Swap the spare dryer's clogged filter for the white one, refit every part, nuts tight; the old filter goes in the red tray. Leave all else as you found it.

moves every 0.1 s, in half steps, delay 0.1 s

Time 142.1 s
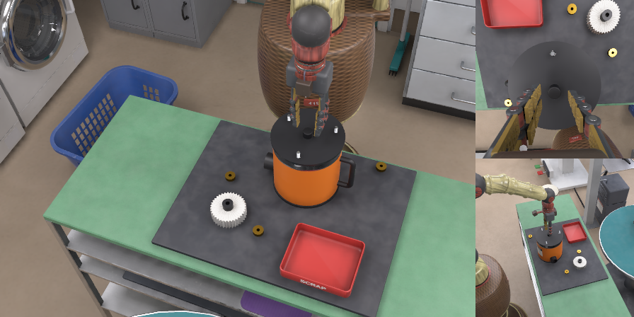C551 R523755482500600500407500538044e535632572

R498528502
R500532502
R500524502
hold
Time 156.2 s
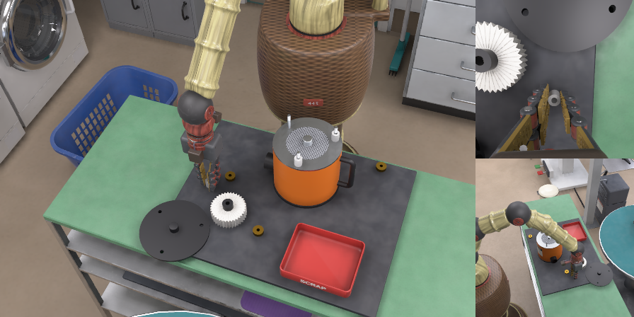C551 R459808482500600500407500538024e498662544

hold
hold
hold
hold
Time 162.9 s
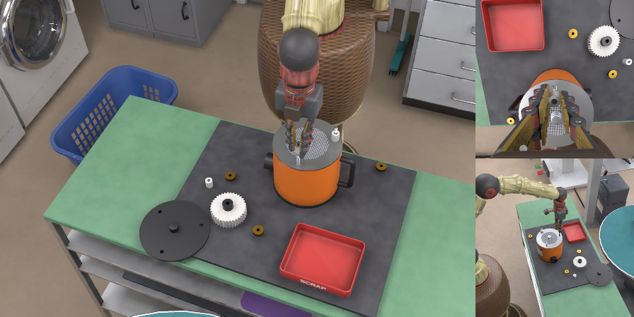C551 R517753466500600499407501538016e532636561

R582454466502500500500
R608480453
R621508448
R617528450
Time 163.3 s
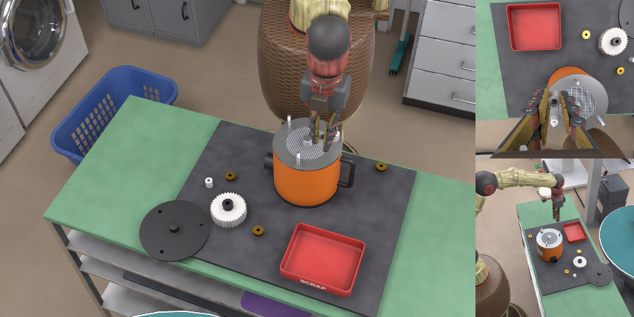C551 R536746458500600500407499538016e540639554

R594564463
R569596473
R545620484
R529628489
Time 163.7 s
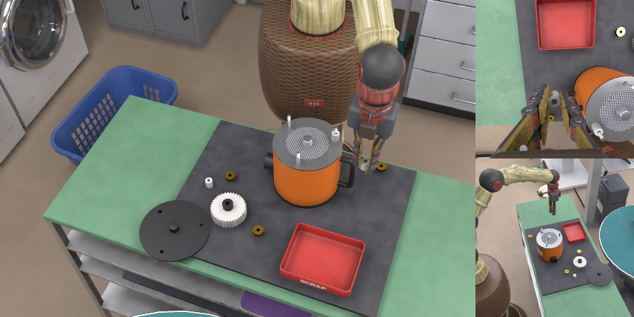C551 R555761450500600501407499538016e546647543

R516634493
R510632496
R504622500
R500606502
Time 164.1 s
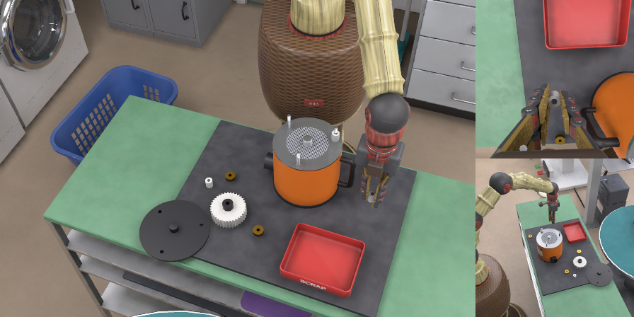C551 R559789448500600501407500538016e549660532

R498580504
R496556506
R496536504
R498524504498500500510
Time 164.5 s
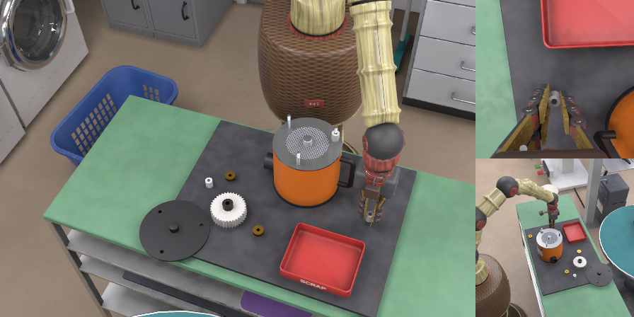C551 R559805448500600500407500538016e549667527

R498512502
R498502502
hold
hold
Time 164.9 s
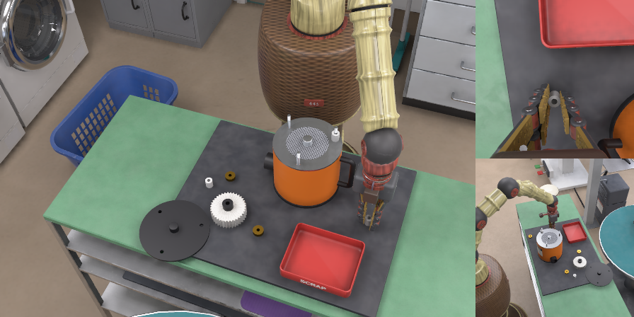C551 R559808448500600500407500538019e549668526

hold
hold
hold
hold
hold
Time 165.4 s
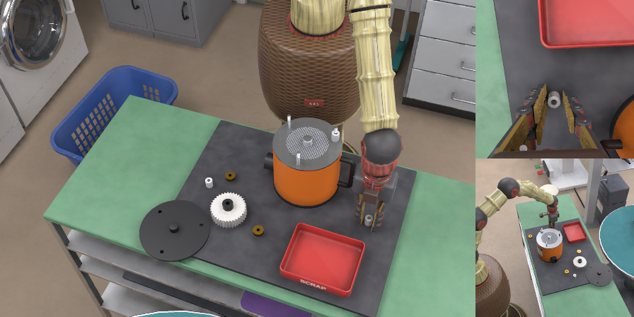C551 R559808448500600500407500538026e549668526

R500494504
hold
hold
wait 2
R498468502
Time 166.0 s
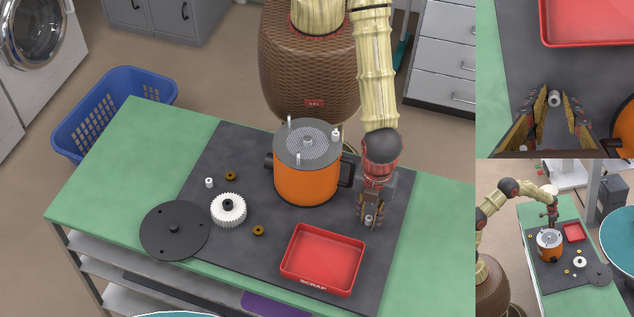C551 R559808448500600500407500538026e550667526

R498434502500500500518
R498400502
R496382508
R494368510
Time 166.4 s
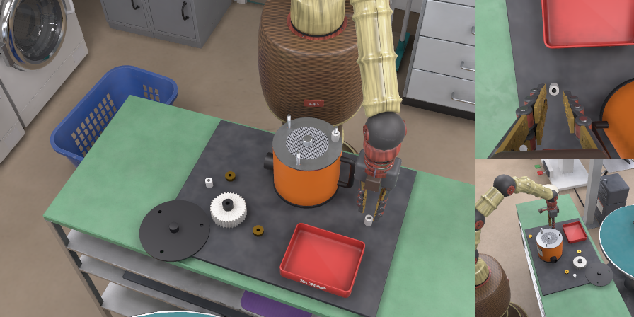C551 R559790449500600499407500538030e549658534

R491366516
R487366523
R482370533
R473380553
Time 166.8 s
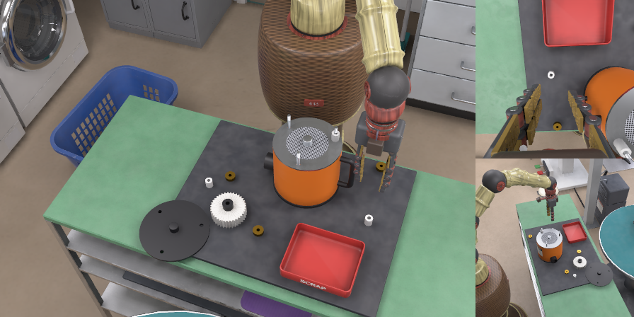C551 R557763453500600499407501538044e546644547

R462398574
R449432596
R443468609
R447500608
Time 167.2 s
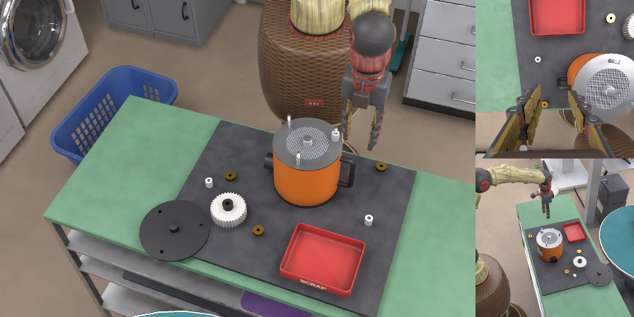C551 R548748471500600499407501538044e542633567

R456518590
R469530559
R483534529
R491522512
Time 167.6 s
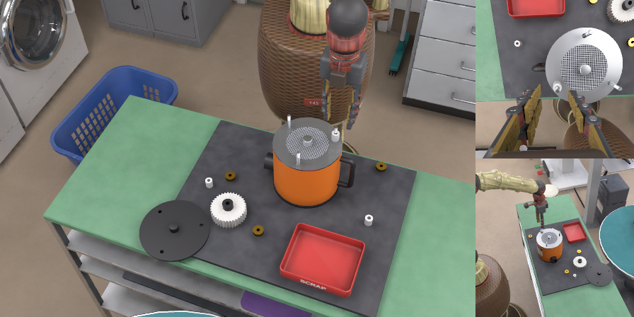C551 R541754485500600499407501538044e540631575

hold
hold
hold
hold
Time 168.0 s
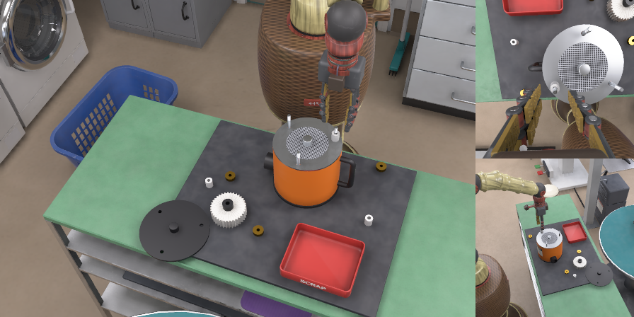C551 R541755485500600500407500538044e540631575

R498528502500500500484
R498558500
R498566502
R498550500
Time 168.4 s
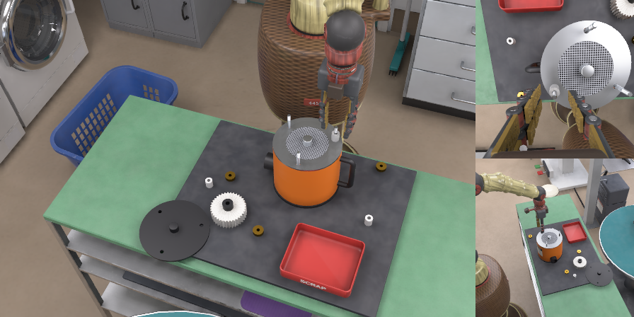C551 R541765485500600500407500538044e540634570

R498528504
R498508506498500500460
hold
hold
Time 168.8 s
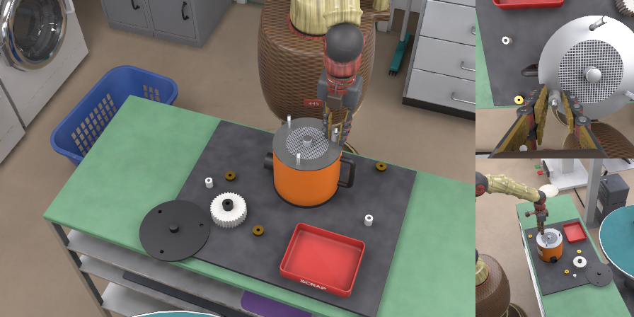C551 R541768485500600500407500538018e540635569

hold
hold
hold
R498496502
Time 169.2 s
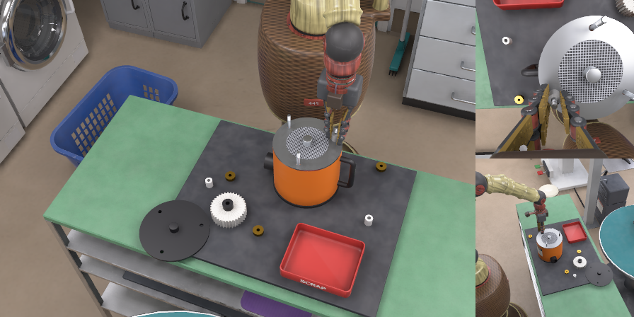C551 R541768485500600500407500538016e540635569

hold
hold
R498488502
R498478502
R498462502
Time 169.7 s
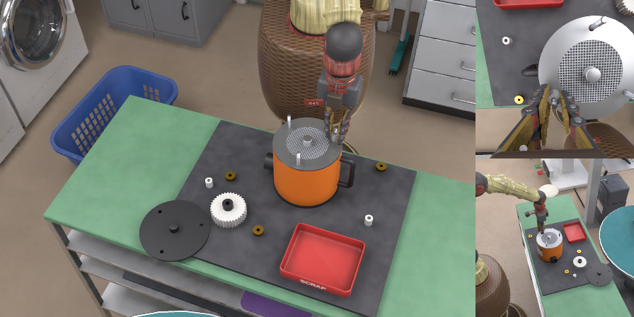C551 R541767485500600500407500538016e540634570

R498448502
R498436502
R502430502
R516430497
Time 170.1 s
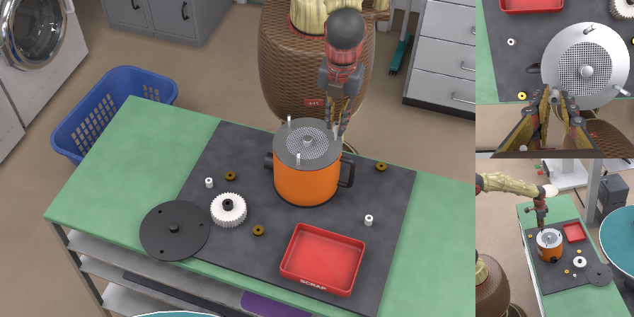C551 R541755485500600499407500538016e540631576

R536436492
R569456479502500500500
R595484473
R600524471
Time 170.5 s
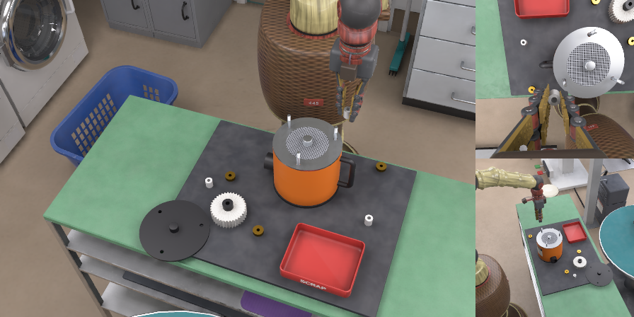C551 R551745482499600500407499538016e544631574

R585560474
R563590483
R543604490
R526614495
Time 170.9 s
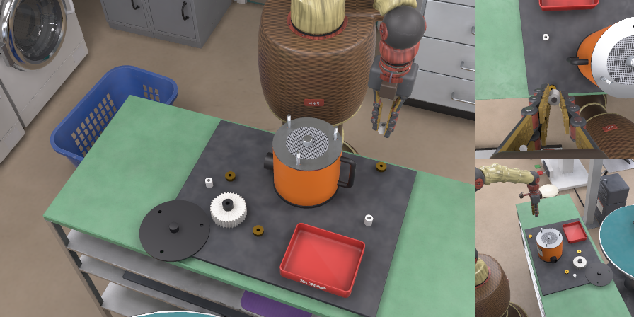C551 R568760476499600501407499538016e550637563

R518618497
R512620499
R508616500
R502606502
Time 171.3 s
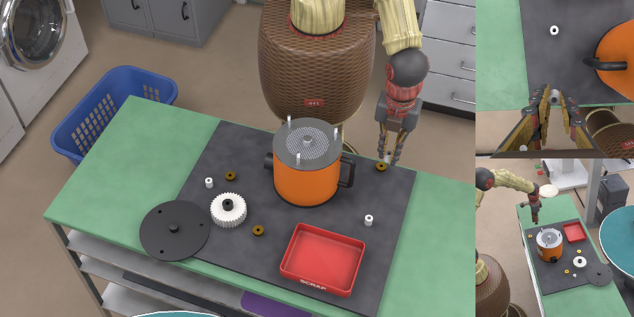C551 R573785475499600501407499538016e554647550

R498592504
R498572504
R498552504
R498536504
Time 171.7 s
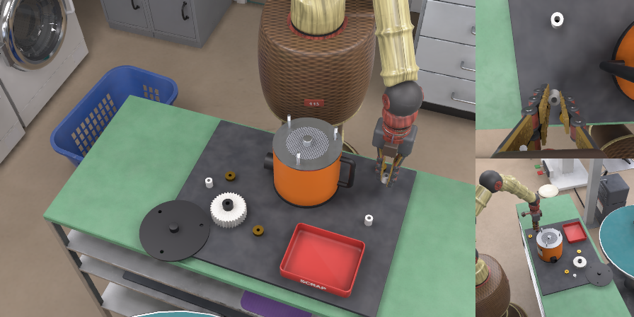C551 R573803475500600500407500538016e556655542

R498524504498500500510
R498512502
hold
hold
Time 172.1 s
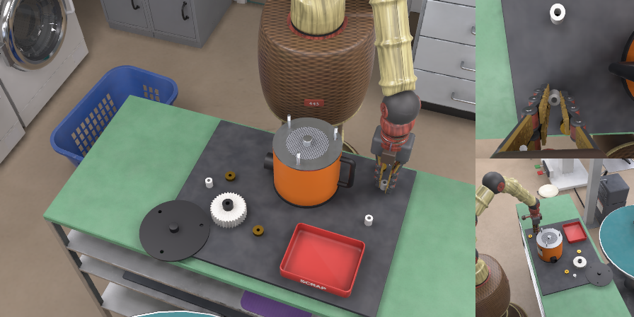C551 R573807475500600500407500538016e557657540

hold
hold
hold
hold
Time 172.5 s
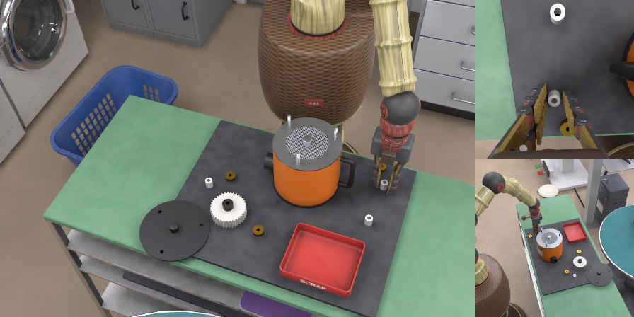C551 R573808475500600500407500538026e557657540

R498466502
R498434502500500498518
R496404502
R494390506
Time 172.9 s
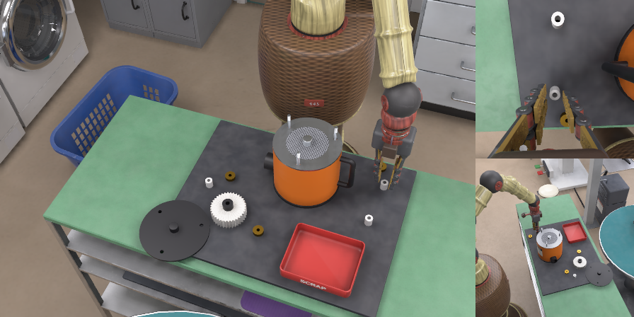C551 R573797475501600500407501538026e555651546

R492376504
R486372503
R478372505
R466374506
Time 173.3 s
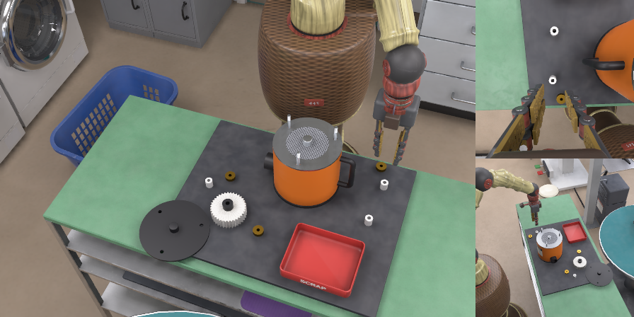C551 R570771476501600499407501538042e551639560

R449382510
R431394511
R405426515
R385458518502500502500
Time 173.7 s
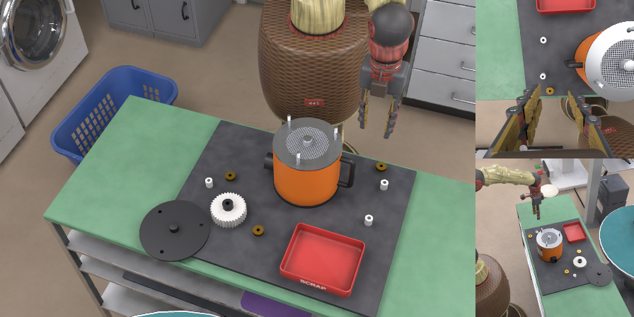C551 R557750477501600499407501538044e544632571

R375484522
R375496520
R387512519
R407522518
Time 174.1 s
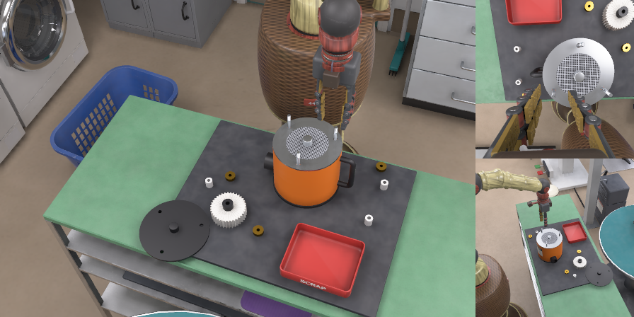C551 R530750481501600500407501538044e537631574

R439530513
R468530506
R488520503
hold
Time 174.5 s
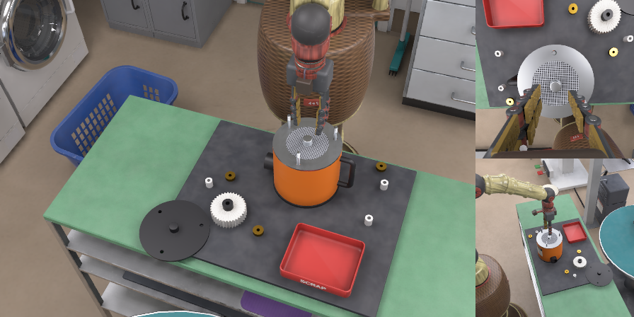C551 R524755482501600500407501538044e535632572

hold
hold
R498528504500500500489
R498558502
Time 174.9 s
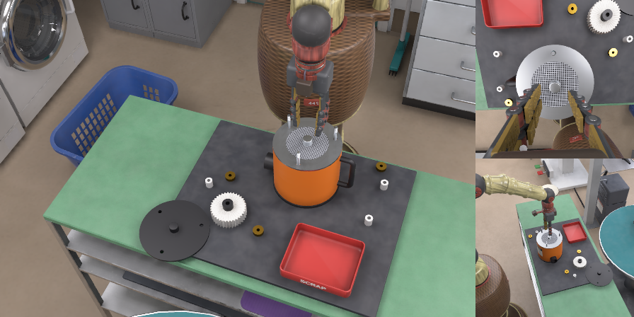C551 R524757483500600500407500538044e535633572

R498568502
R498552502
R500528504
R500506506498500500460
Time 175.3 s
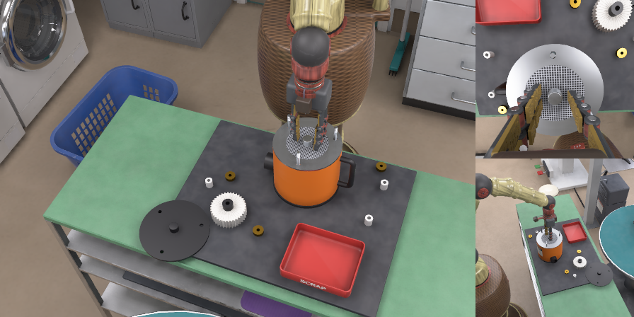C551 R524769482500600501407500538037e534636566

R500496504498500500464
R498496502
hold
hold
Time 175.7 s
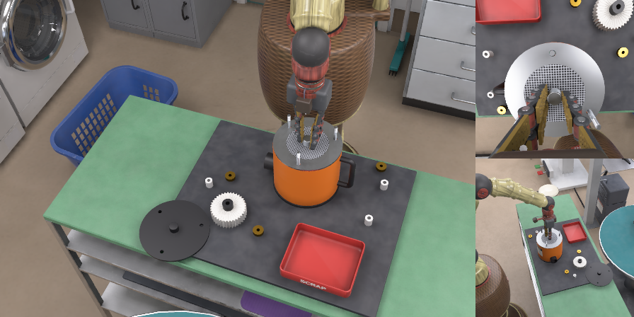C551 R524769483500600500407500538022e534636566

hold
hold
hold
R498490504
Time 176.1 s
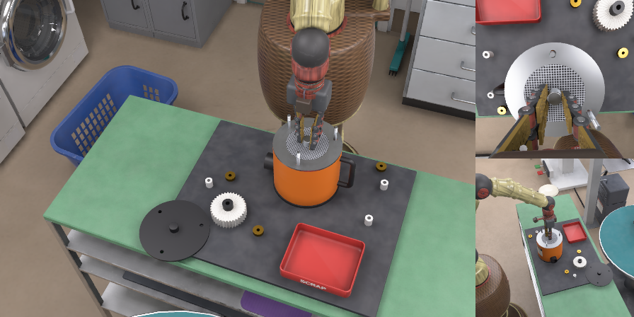C551 R524769482500600500407500538022e534636566

R498480504
R498468502
R500462502
R500456502
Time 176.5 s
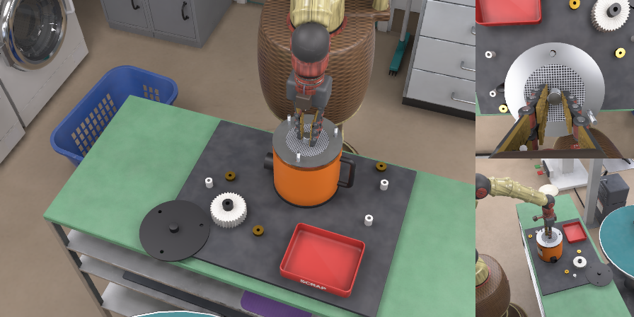C551 R524764483500600500407500538022e534634569

R498450502
R498446502
R496446506
R483442515
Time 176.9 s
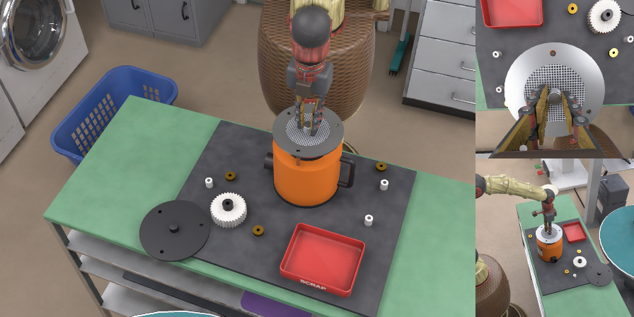C551 R523753483500600500407500538022e535632574

R466438530
R439454555
R416474574
R406490584
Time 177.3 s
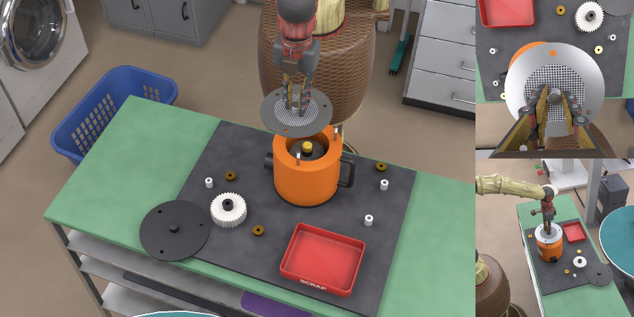C551 R512744493501600499407501538022e534628585

R406496584
R406500584
R408502582
R416524576
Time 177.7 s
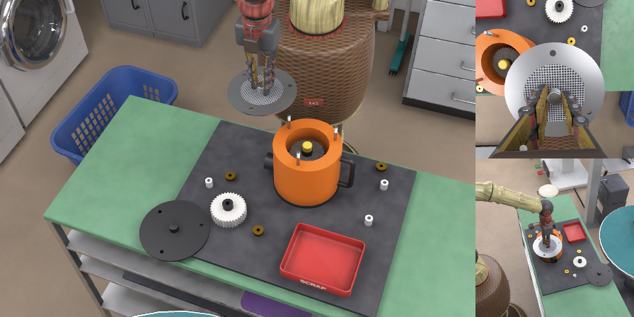C551 R492744510501600499407502538022e532627594

R427552567
R448584548
R467606528
R481620519
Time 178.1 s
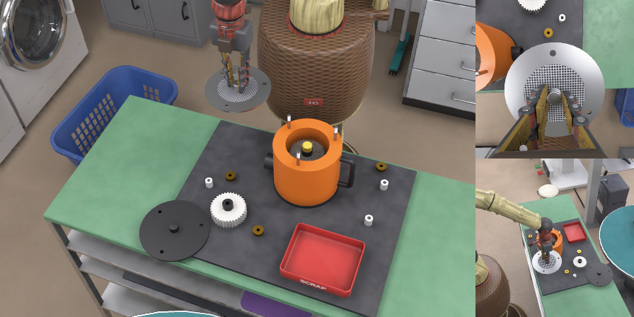C551 R481760520501600500407501538022e527629590

R489622513
R494622510
R498620506
R500610504
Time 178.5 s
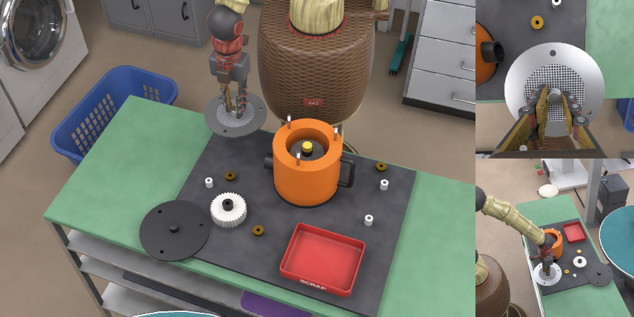C551 R479786522501600500407501538022e517637577

R500596504
R502574502
R502554502
R502536502
